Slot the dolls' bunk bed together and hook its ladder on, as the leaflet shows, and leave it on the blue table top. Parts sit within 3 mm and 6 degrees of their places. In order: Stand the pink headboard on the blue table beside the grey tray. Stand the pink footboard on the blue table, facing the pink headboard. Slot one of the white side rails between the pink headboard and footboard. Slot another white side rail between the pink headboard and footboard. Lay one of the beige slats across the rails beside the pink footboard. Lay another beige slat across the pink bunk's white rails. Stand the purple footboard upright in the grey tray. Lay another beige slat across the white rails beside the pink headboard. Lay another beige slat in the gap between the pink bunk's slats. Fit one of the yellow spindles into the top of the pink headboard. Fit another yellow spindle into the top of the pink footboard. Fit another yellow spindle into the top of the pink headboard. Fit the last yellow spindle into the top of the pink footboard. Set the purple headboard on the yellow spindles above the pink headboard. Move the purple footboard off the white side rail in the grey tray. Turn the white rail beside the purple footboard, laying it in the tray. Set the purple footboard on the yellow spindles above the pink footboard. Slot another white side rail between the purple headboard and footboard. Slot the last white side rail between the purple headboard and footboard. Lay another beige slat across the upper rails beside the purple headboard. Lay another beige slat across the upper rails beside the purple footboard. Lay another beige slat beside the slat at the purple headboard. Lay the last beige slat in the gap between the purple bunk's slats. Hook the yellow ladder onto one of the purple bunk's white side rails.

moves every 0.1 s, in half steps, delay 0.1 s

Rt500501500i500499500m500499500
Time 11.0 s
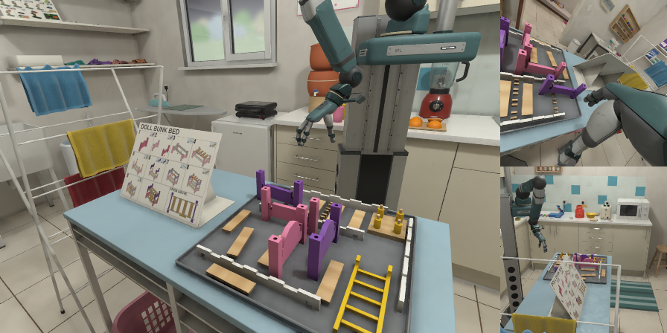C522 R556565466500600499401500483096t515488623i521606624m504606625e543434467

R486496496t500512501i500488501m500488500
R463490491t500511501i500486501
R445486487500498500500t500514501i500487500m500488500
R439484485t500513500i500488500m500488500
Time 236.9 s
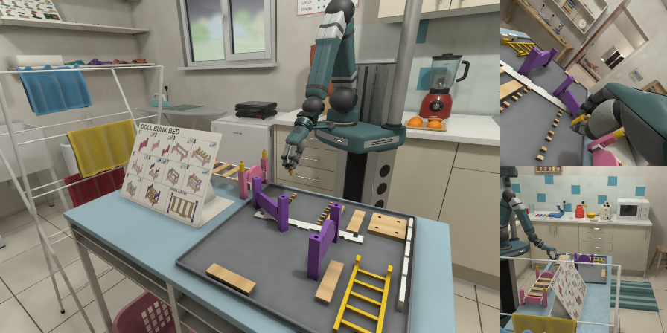C522 R530581453482597482436475427011t515535624i521560625m504561626e583460516

R413490572499528502500
R415490572502526501500
R416490575502526501500
R417492578502526501500
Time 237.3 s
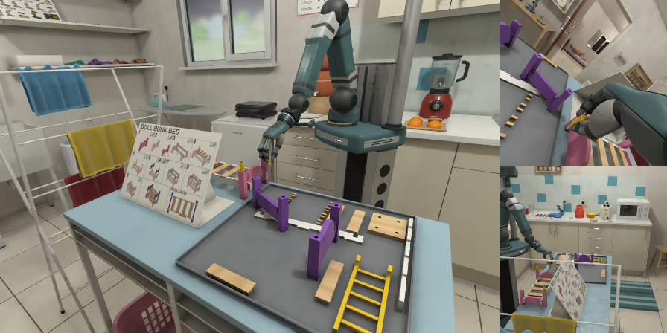C522 R512579467478597486423474441011t515535624i521560625m504561626e580460520

R419492578502526501500
R421492579501526503500
R422494582501526503500
R421494584502524501500
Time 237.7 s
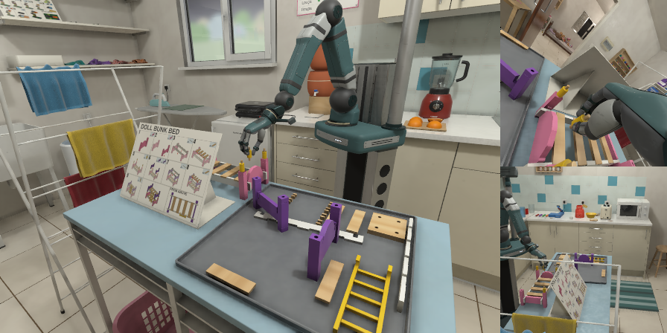C522 R495577483476597490413474457011t515535624i521560625m504561626e576460524

R425494583502524501500
R426494586502524501500
R428496587502522501500
R428496587502522501500
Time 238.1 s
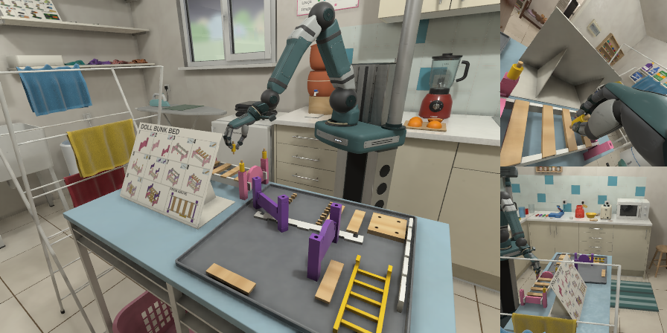C522 R480576501475597495407475473011t515535624i521560625m504561626e570461528

R428496587501522503500
R430496588501520503500
R431496586502518501500
R438496578500516500500
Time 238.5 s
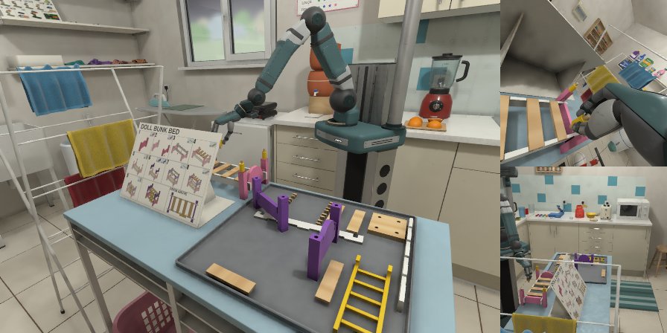C522 R465575518474597499404474487011t515535624i521560625m504561626e563464532

R448500567500514500500
R466510544502508501500
R484518523
R495514511501502503500
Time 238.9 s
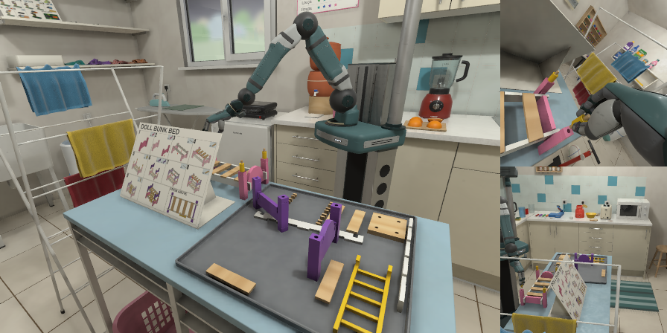C522 R455576530475597501403475495011t515535624i521560625m504561626e557468536

hold
hold
hold
R498502499501500498500
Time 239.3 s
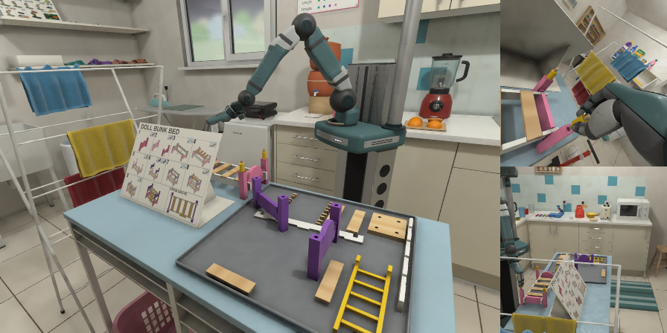C522 R455577531474597502404474496011t515535624i521560625m504561626e555469536

hold
R501502498503498499500
R501502498503498499500
R500502500503498499500
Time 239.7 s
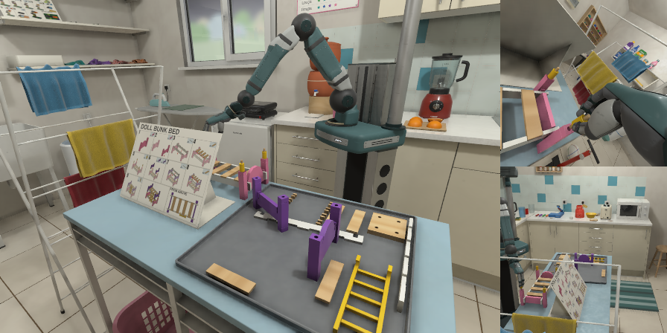C522 R455578530475597502403475494011t515535624i521560625m504561626e555469536

R500502500
R500502500501498498500
R501502498
R500502500501498498500
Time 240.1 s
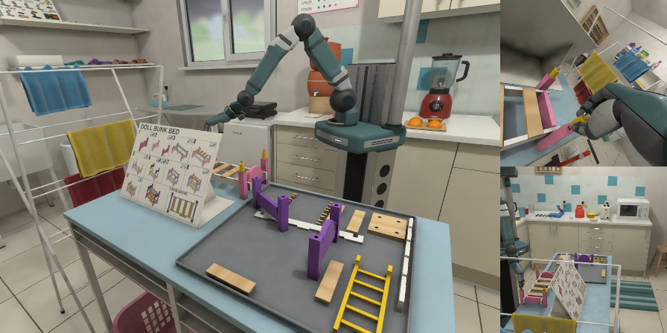C522 R455578530476597503403476493011t515535624i521560625m504561626e555469536

hold
R500500500500500500500
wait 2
R500502500
R500504500
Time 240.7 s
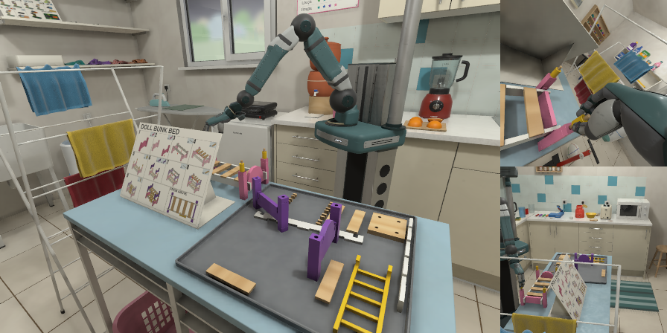C522 R455579530476597504403477492011t515535624i521560625m504561626e555469536

R500508500
R500512500
R500514500
R500514500
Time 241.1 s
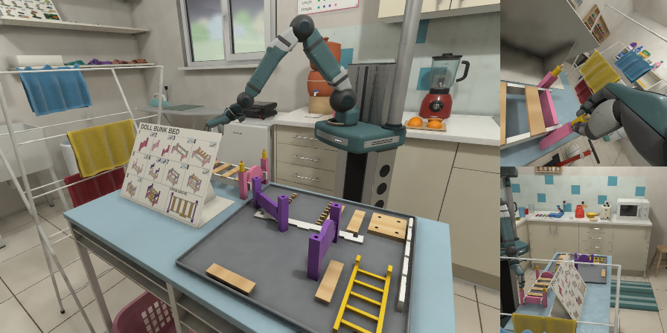C522 R455581530476597504403477492011t515535624i521560625m504561626e554470536

R500508500
hold
hold
Rt501504499i500498499m500498499
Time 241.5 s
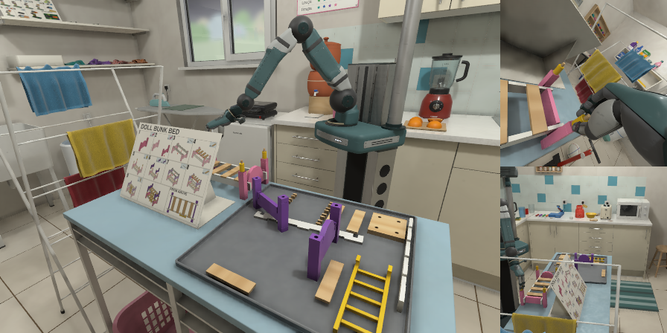C522 R455582530476597504403477492011t515535624i521560625m504561626e552471536

Rt500499500i500499500m500499500
Rt500498500i500502500m500502500
Rt500496500i500504500m500504500
Rt500492500i500509500m500509499
